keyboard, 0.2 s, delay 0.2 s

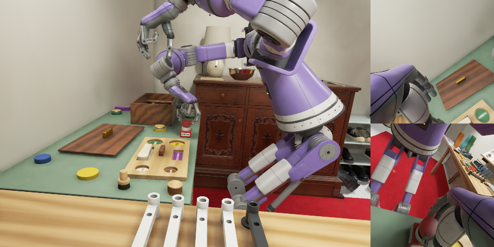R 15 245 934, 0 100 0, 91 0 -42, 36, tips 15 22 124, 24 73 125, 6 73 125, -10 42 56. L -87 0 750, 0 100 0, 99 0 -12, 45, tips 15 -9 125, 21 -71 127, 4 -67 126, -10 -40 66. Base. Camera 1072, 1 27 96, 100 -4 0

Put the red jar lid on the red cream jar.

R> a2 f6 w1 x15 L> x1
